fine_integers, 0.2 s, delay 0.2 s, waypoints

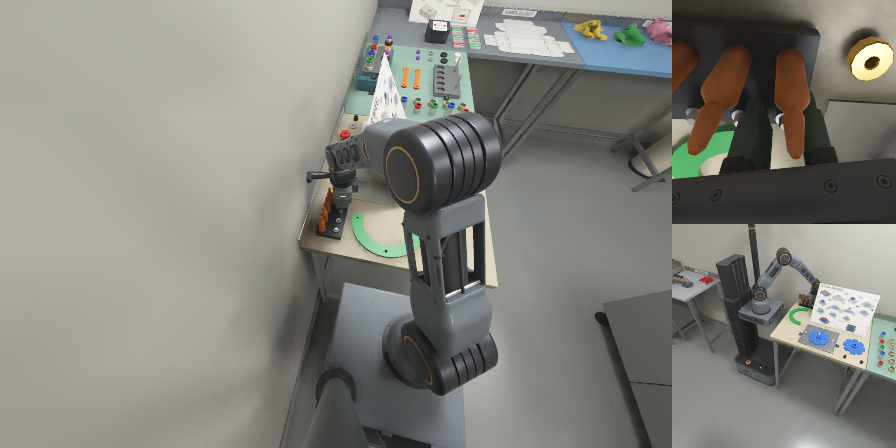R 432 254 40, 0 0 -100, 97 25 0, 25. Base. Head 12 60. Camera 5 180 641, 49 10 -87, 21 -98 0
43247,25406,4008,19183,24835,-2,2519,0,0,0,2100,10488

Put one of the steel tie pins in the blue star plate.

43259,25422,3265,19154,24825,31,2519,7,0,-2,2094,10484
